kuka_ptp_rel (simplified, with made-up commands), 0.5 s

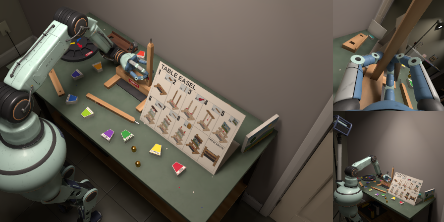R joints -12 65 85 98 -96 60, 531 -137 135, 3 -100 1, -100 -3 9, 13, tips 0 -22 146, 8 8 143, -5 9 141. Torso joints 308. Base. Camera -184 -900 1304, 43 39 -81, 67 -75 0

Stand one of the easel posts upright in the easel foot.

PTP_REL {A1 -0.01, A2 0.16, A3 -0.21, A4 0.38, A5 -0.13, A6 -0.87}
GRIP(0.0)
SET_thumb({thumb_x 0.0, thumb_y -18.2, thumb_z 8.1})
SET_index({index_x 10.7, index_y 10.4, index_z 7.6})
SET_middle({middle_x -6.6, middle_y 9.1, middle_z 5.2})
